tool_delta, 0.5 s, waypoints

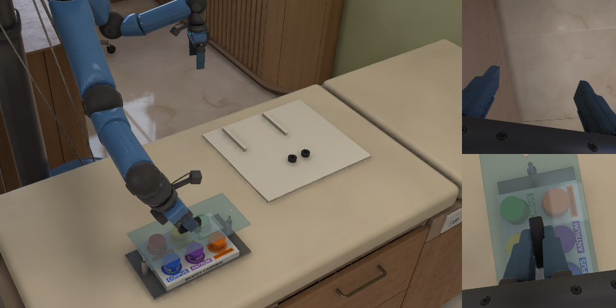R -62 1028 986, 42 87 28, 55 0 -83, 15. L -86 1109 1906, 0 100 0, -30 0 95, 94. Base. Camera 1925, 2 63 77, 100 -4 0

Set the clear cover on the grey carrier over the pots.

R499500502500500500485 L500500500 B500500500
